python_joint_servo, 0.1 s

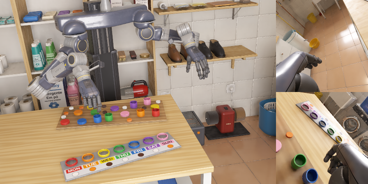R joints 69 59 -68 117 48 -90 29, 462 -272 73, 0 0 -100, 100 2 0, 38, tips 16 10 115, 15 82 113, 6 44 74, -10 40 66, -21 39 60. L joints 71 75 -70 116 61 -85 37, 463 278 113, 0 0 -100, -100 1 0, 96, tips 15 12 123, 21 -106 124, 4 -106 125, -13 -107 122, -28 -104 102. Torso joints 541. Base. Camera 1666 -649 691, -82 41 -40, 47 88 -7
right.servo_j([1.206, 1.021, -1.191, 2.046, 0.839, -1.562, 0.511])
right.gripper.move(0.038)
right.move_thumb(0.016, 0.010, 0.115)
right.move_index(0.015, 0.082, 0.113)
right.move_middle(0.006, 0.044, 0.074)
right.move_ring(-0.010, 0.040, 0.066)
right.move_little(-0.021, 0.039, 0.060)
left.servo_j([1.240, 1.309, -1.226, 2.027, 1.066, -1.483, 0.644])
left.gripper.move(0.096)
left.move_thumb(0.015, 0.012, 0.123)
left.move_index(0.021, -0.106, 0.124)
left.move_middle(0.004, -0.106, 0.125)
left.move_ring(-0.013, -0.107, 0.122)
left.move_little(-0.028, -0.104, 0.102)
torso.move(0.541)
base.move(0.000, 0.000, 0.000)

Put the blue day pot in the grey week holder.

right.servo_j([1.238, 0.967, -1.244, 2.050, 0.786, -1.526, 0.489])
right.gripper.move(0.032)
right.move_thumb(0.015, 0.013, 0.116)
right.move_index(0.016, 0.079, 0.113)
right.move_middle(0.006, 0.044, 0.073)
right.move_ring(-0.010, 0.040, 0.065)
right.move_little(-0.021, 0.039, 0.059)
left.servo_j([1.241, 1.308, -1.227, 2.027, 1.065, -1.482, 0.643])
